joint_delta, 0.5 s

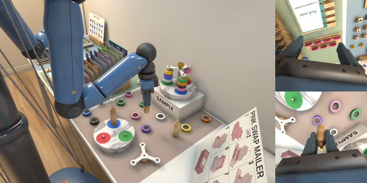R joints 25 -15 132 -1 -114 28, 307 -323 1021, 4 -3 -100, 80 60 1, 26. L joints 15 15 103 0 -113 -60, 512 332 1049, 9 3 -100, 70 71 8, 94. Torso joints 832. Base. Camera -312 -656 1573, 69 42 -58, 53 -85 1

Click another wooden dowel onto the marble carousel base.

R368432522506519620489 L500500499500500500500 B500500500
